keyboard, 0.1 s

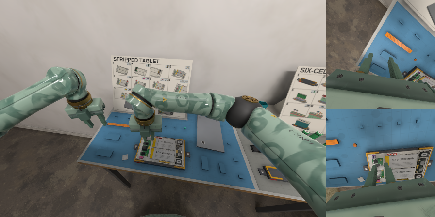R -60 411 239, 0 100 0, 100 0 -1, 21. L -284 381 287, 1 100 -1, 98 -1 21, 44. Base. Head 0 45. Camera 1290, 0 71 71, 100 0 0

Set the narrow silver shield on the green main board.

R> a3 f5 s2 e2 x6
